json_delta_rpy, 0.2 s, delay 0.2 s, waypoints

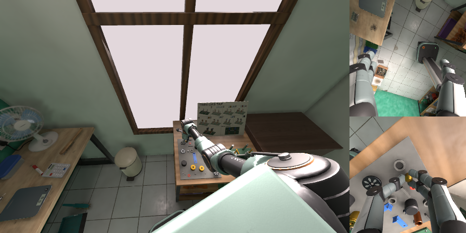R 552 -338 36, 4 -5 -100, 61 -79 6, 3, tips 0 -13 145, 12 10 147, -12 6 147. L 390 453 521, 1 -1 -100, 0 -100 1, 126, tips 0 75 145, 12 -74 147, -12 -74 147. Base. Head -26 46. Camera 127 -34 861, 63 -30 -72, -43 -90 0

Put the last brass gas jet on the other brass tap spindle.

{"right": {"position": {"x": -0.9, "y": 0.6, "z": 26.5}, "rotation": {"roll": 0.2, "pitch": 0.3, "yaw": -0.4}, "grip": 0.00, "thumb": {"thumb_x": 0.0, "thumb_y": 12.0, "thumb_z": -5.0}, "index": {"index_x": 0.0, "index_y": -10.2, "index_z": -4.1}, "middle": {"middle_x": 0.0, "middle_y": -8.3, "middle_z": -3.6}}, "left": {"position": {"x": -0.3, "y": 0.2, "z": 0.0}, "rotation": {"roll": 0.1, "pitch": -0.2, "yaw": 0.0}}, "base": {"forward": -0.4, "left": -0.3, "turn_left": 0.0}, "head": {"pan": 0.6, "tilt": 0.0}}
